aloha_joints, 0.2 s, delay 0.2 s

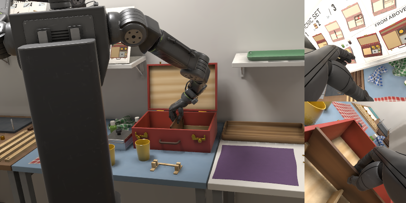R joints 30 51 -48 51 -65 63 74, 461 -395 894, 5 6 -100, 27 96 7, 0, tips 12 30 104, 18 43 106, 3 42 105, -11 40 103, -23 39 91. L joints 122 12 -110 88 86 -69 77, 568 -24 1327, 0 0 -100, -100 0 0, 81, tips 13 10 103, 18 -89 104, 3 -90 105, -11 -90 102, -24 -88 86. Torso joints 924. Base. Camera -1032 -159 1468, 95 -8 -29, -11 -99 -8
[2.131, 0.215, -1.917, 1.538, 1.493, -1.206, 1.352, 1.00, 0.013, 0.010, 0.103, 0.018, -0.089, 0.104, 0.003, -0.090, 0.105, -0.011, -0.090, 0.102, -0.024, -0.088, 0.086, 0.517, 0.896, -0.831, 0.897, -1.132, 1.100, 1.295, 0.00, 0.012, 0.030, 0.104, 0.018, 0.043, 0.106, 0.003, 0.042, 0.105, -0.011, 0.040, 0.103, -0.023, 0.039, 0.091, 0.924, 0.000, 0.000, 0.000]

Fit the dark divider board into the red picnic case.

[2.131, 0.215, -1.917, 1.537, 1.494, -1.206, 1.352, 1.00, 0.013, 0.010, 0.103, 0.018, -0.089, 0.104, 0.003, -0.090, 0.105, -0.011, -0.090, 0.102, -0.024, -0.088, 0.086, 0.525, 0.864, -0.833, 0.837, -1.134, 1.106, 1.258, 0.00, 0.014, 0.071, 0.078, 0.014, 0.011, 0.085, 0.004, 0.037, 0.103, -0.009, 0.034, 0.100, -0.022, 0.038, 0.091, 0.924, 0.000, 0.000, 0.000]
